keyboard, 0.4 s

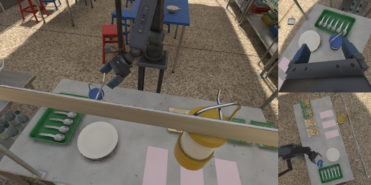R -129 504 552, -74 57 -36, -43 1 90, 94. Camera 1507, 2 73 68, 100 -3 0

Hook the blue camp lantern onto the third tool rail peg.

> a24 f36 w29 i1 e4 l1
